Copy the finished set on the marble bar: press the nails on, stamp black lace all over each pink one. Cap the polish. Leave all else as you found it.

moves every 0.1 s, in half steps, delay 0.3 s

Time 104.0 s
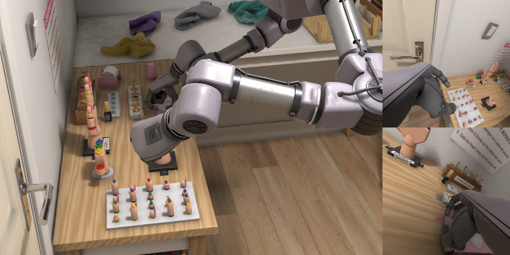C528 R464732713500600500401500516011t516528608i522565610m505543574r489540566l473537560e564659726 L479659534506569572599485507023t515480625i523427625m505457574r489460566l473462559e581632514

R493518495498474501500
R497520499500490500500t500502500i500498500
Rt500506500i500495500
R502506499
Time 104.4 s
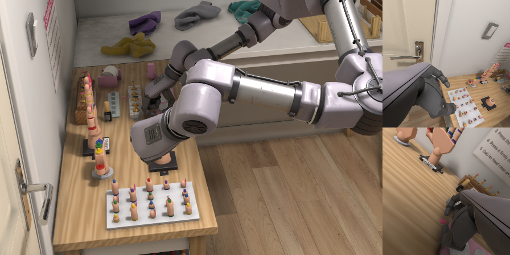C528 R461736711500600500403500477011t516528608i522565610m505543575r489540566l473537560e559658734 L479659534506569572599484507023t515480625i523427625m505457574r489460566l473462559e581632514

R503504501t500504500i500495500
Ri500495500
hold
Rt500502500i500496500
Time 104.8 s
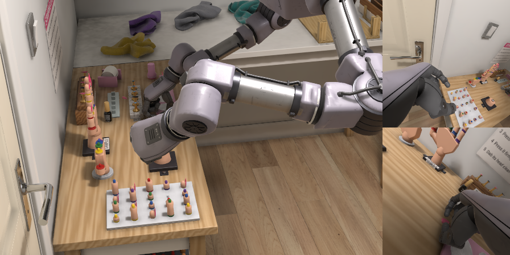C528 R461738711500600500403500475004t516533608i522560609m505543575r489540566l473537560e557658734 L479659534506569572599485507023t515480625i523427625m505457574r489460566l473462559e581632514

Rt500503501i500496501
Rt499499500i500500501
Rt500501499i500498499m500500499r500500499l500500499
Rt500504498i500496497m500500497r500500497l500500497
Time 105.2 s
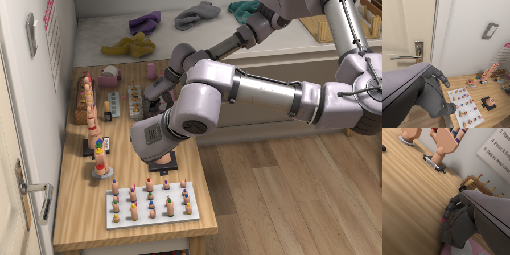C528 R461738711500600500403500475001t516534608i522556609m505543575r489540566l473537560e557658734 L479659534506569572599485507023t515480625i523427625m505457574r489460566l473462559e581632514

Rt501506498i500495497
Rm500500497r500500497
Rt501507498i500494497m500500497r500500497l500500498
Rm500500497l500500498
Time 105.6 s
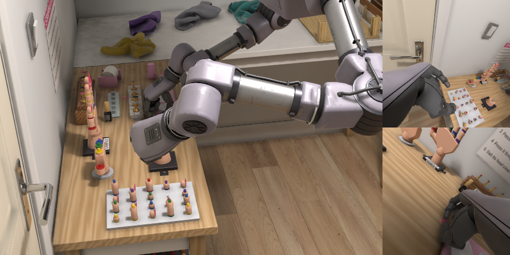C528 R461738711500600500403500475001t516534608i522555609m505543573r489540564l473537558e557658734 L479659534506569572599485507023t515480625i523427625m505457574r489460566l473462559e581632514

Rm500500497r500500497l500500498
Rm500500497r500500497l500500498
R503502501
R503492501m500500497r500501497l500501498
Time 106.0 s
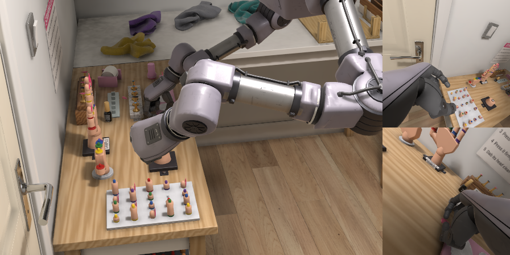C528 R461738711500600500403500475000t516534608i522555609m505543569r489540561l473537555e557658734 L479659534506569572599485507023t515480625i523427625m505457574r489460566l473462559e581632514

R501478502500498500500
R490460503500476500500
R480448505500450500500t501507497m500501498r500501499l500501499
R471444505500426500500
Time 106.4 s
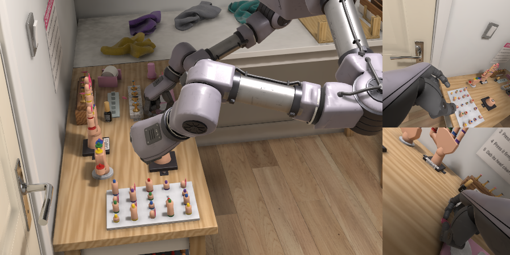C528 R461736711500600500403500475000t516534608i522555610m505543566r488541557l473538553e558658734 L479659533506569572599484507023t515480625i523427625m505457574r489460566l473462559e581632514

R469450506499414498500
R454462508501408497500m500501499r500501499l500501499
R439472510499410498500
R433484508499412498500
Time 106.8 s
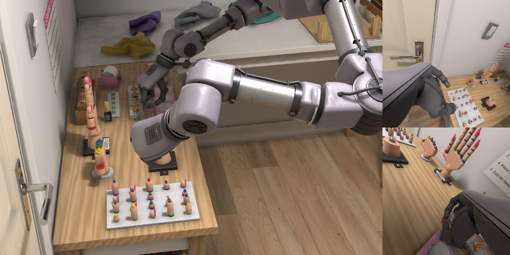C528 R457726712500600501420500439001t516534609i522555610m505544563r488542556l472539552e549650749 L479659534506569572599484507023t515480625i523427625m505457574r489460566l473462559e581632514

R436492509497416499500
R452502505497436499500
R469506502497460499500
R489508502
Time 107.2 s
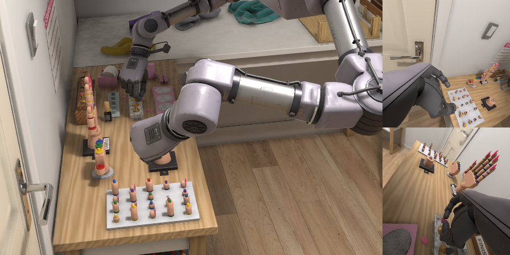C528 R445722714500600501472501404001t516534609i522555610m505545563r488543555l472540551e525643758 L479659534506569572599485507023t515480625i523427625m505457574r489460566l473462559e581632514

R498504501502494499500
hold
hold
hold
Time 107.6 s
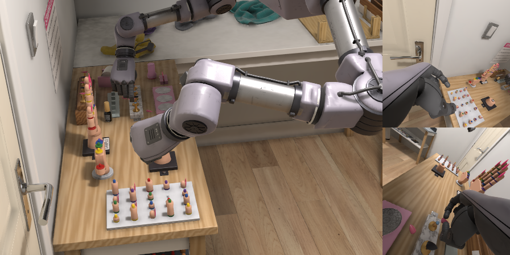C528 R439723714500600499497499400001t516534609i522555610m505545563r488543555l472540551e513650749 L479659534506569572599485507023t515480625i523427625m505457574r489460566l473462559e581632514

R508506502500502500500
R516512504
R516514504500502500500
R509512504
R503510501
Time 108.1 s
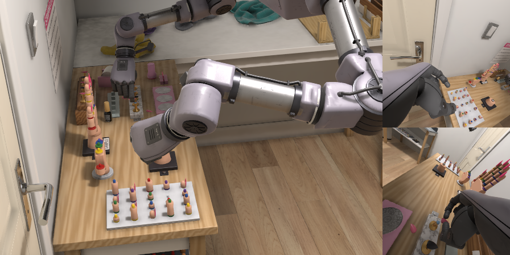C528 R440723715500600500498500400001t516534609i522555610m505545563r488543555l472540551e513650749 L479659534506569572599485507023t515480625i523427625m505457574r489460566l473462559e581632514

Rt501505497i500495497
R500502500t500502499i500498499
Rt500499500i500501500
hold
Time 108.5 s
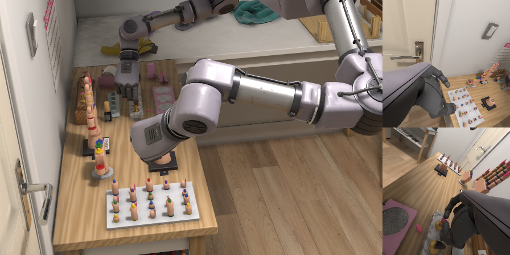C528 R442726715500600500497500400001t516534609i522555610m505545563r488543555l472540551e515650749 L479659534506569572599485507023t515480625i523427625m505457574r489460566l473462559e581632514

Rt500498500i500502500
Rt500497500i500505500m500499503r500499503l500499502
Rt500494500i501507500m500498507r500499505l500498505
Ri501507500m500498507r500500507l501498506
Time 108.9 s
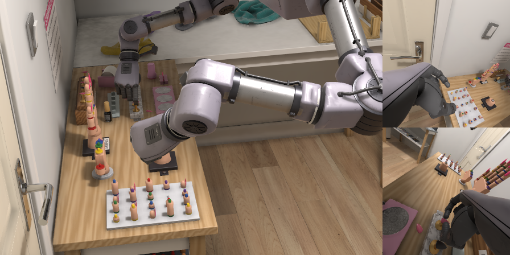C528 R442726715500600500497500400002t516534608i522556610m505545563r488543555l472540551e515650749 L479659534506569572599485507023t515480625i523427625m505457574r489460566l473462559e581632514

Rt500497500m500499507r500499506l500499505
Rm500500505r500499505l500500504
Rr500498504l500500502
hold
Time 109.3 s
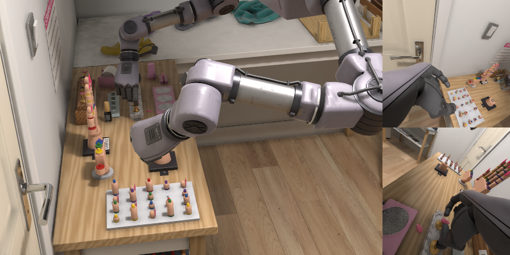C528 R442726715500600500497500400009t516529608i522563610m505543569r488542560l473538555e515650749 L479659534506569572599485507023t515480625i523427625m505457574r489460566l473462559e581632514

hold
Rm500500501
hold
hold
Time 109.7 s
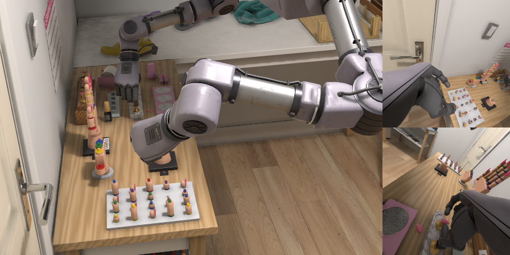C528 R442726715500600500497500400011t516528608i522565610m505543574r489540566l473538559e515650749 L479659534506569572599485507023t515480625i523427625m505457574r489460566l473462559e581632514

R499494505504500500500
R496486509512498500500
R495488515518496499500
R496496516521494500500
R497506511513496499500
R500514504506498499500
R499518503
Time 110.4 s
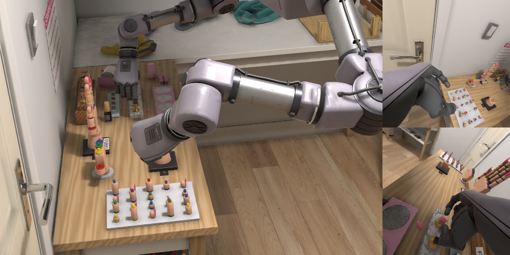C528 R442724718500600508498508400011t516528608i522565610m505543574r489540566l473538559e515650749 L479659534506569572599485507023t515480625i523427625m505457574r489460566l473462559e581632514

R500518504
R501518509
R502520511i500502504
Ri500502506
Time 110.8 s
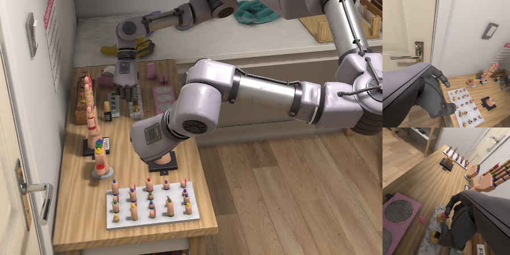C528 R441726719500599514500514401010t516528608i522563607m505543574r489540566l473538559e514652746 L479659533506569572599485507023t515480625i523427625m505457574r489460566l473462559e581632514

Ri500503507
Ri500504508
R501516513i500505509
Ri500505510
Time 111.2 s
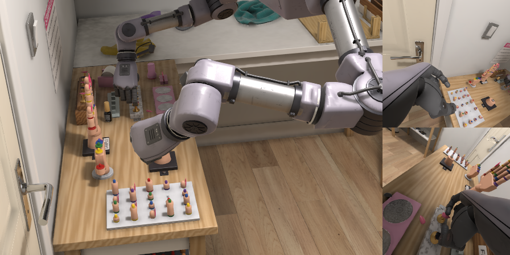C528 R441727718500599513501513401010t516528608i522562604m505543574r489540566l473538559e514653746 L479659533506569572599485507023t515480625i523427625m505457574r489460566l473462559e581632514

Ri500506510
Ri500507511
hold
R501516513
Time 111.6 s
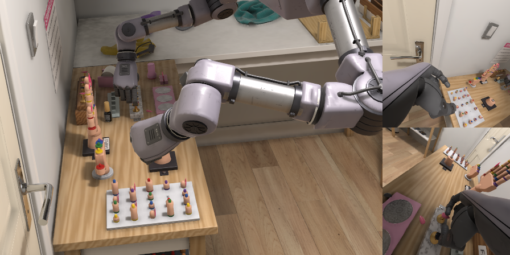C528 R441727718500599513501513401010t516528608i522562605m505543574r489540566l473538559e514653746 L479659533506569572599485507023t515480625i523427625m505457574r489460566l473462559e581632514

R502502511i501508509
R503488510504504500500t500499500i501510508
R509480508508514498500t500495500i501514506
R522478506513530495500t500492500i502516502
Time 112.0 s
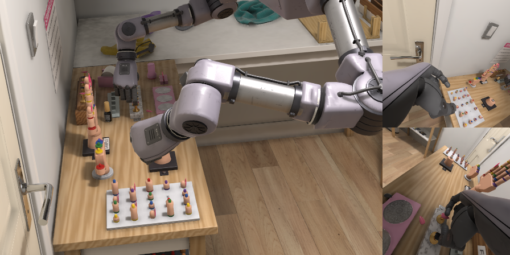C528 R441726718500599513501513401010t516528608i522562608m505543574r489540566l473538559e514652746 L479659533506569572599485507023t515480625i523427625m505457574r489460566l473462559e581632514

R542490508522556490500t500490500i501510497
R558504517532580484500t500489503i501505497
R567514519536590482500t500490507i500504503
R561516518535586485500t499489512i500506509
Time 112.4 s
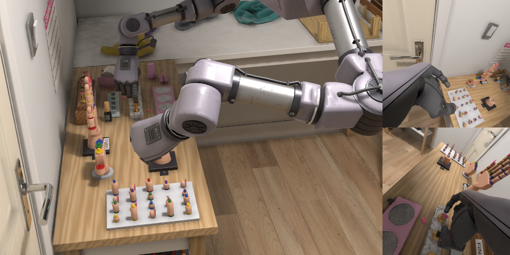C528 R443722720504598518490518402021t516524608i523576616m505543574r489540566l473538559e517649751 L479659534506569572599485507023t515480625i523427625m505457574r489460566l473462559e581632514

R543516515526564490500t500490513i501508512
R527516510517540493500t500491509
R512512505509518495500i500505504
hold
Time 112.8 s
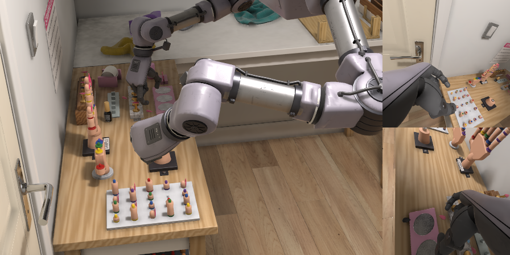C528 R457723725530590531442543431038t515511615i524585618m505543574r489540566l473538559e529650751 L479659534506569572599485507023t515480625i523427625m505457574r489460566l473462559e581632514

R500500500500500500500t500498500
hold
R500500500
hold
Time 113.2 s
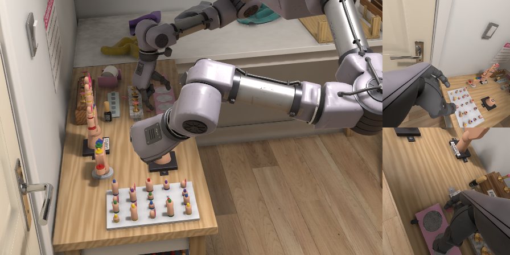C528 R461726726539586531432550446051t515502625i525592626m505543574r489540566l473538559e533653748 L479659533506569572599485507023t515480625i523427625m505457574r489460566l473462559e581632514

hold
hold
hold
R500510500
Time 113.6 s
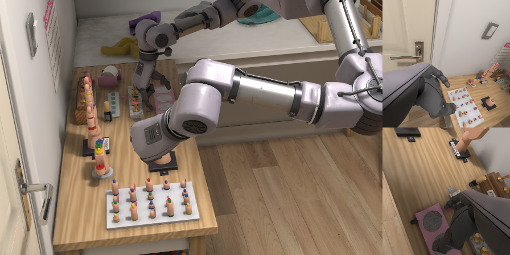C528 R461725726539587531432550446052t515501624i525593626m505543574r489540566l473538559e533653748 L479659534506569572599485507023t515480625i523427625m505457574r489460566l473462559e581632514

R501518502
R502514511
R501506522
R504502530i500500499
R506500527
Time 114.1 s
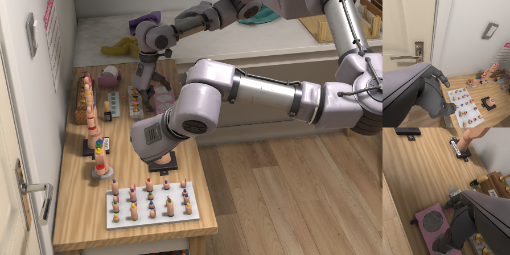C528 R461727726539587531432550446052t515501624i525593626m505543574r489540566l473538559e533654747 L479659534506569572599485507023t515480625i523427625m505457574r489460566l473462559e581632514

R503492514
R500480500
R498472497
R499472498498500501500t500502500i500497499
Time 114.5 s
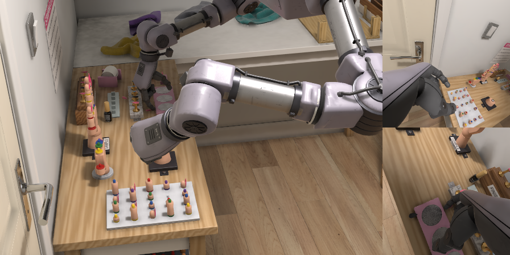C528 R461728731539587531432550446052t515501624i525592625m505543574r489540566l473538559e532650751 L479659534506569572599485507023t515480625i523427625m505457574r489460566l473462559e581632514

R492482498492500509500t500505497i499493495
R482494492482500522500t500508492i499490490
R466502485469500539500t500510488i499490487
R455508482458500552500t500510487i499491490
